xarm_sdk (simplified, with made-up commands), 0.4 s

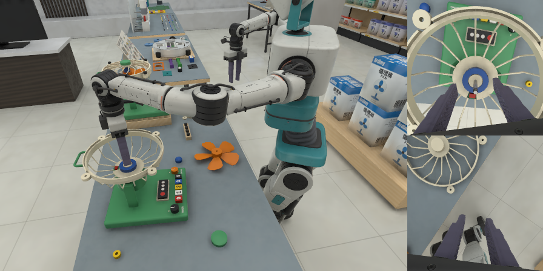R 353 -285 211, 0 0 -100, -55 -83 0, 38. L 543 484 230, 1 1 -100, -69 72 0, 68. Base. Camera 72 980 756, 28 -76 -59, -94 -33 -2
right.set_servo_cartesian([352.8, -284.7, 211.2, -180.0, 0.1, -33.6])
right.set_gripper_position(251)
left.set_servo_cartesian([543.0, 483.7, 229.9, -179.8, 0.7, -136.3])
left.set_gripper_position(450)
base.move(0.0, 0.0, 0.0)

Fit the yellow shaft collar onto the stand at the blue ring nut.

right.set_servo_cartesian([352.7, -284.6, 211.2, -180.0, 0.1, -33.6])
left.set_servo_cartesian([539.5, 497.5, 288.8, -176.8, 2.4, -108.3])
left.set_gripper_position(290)
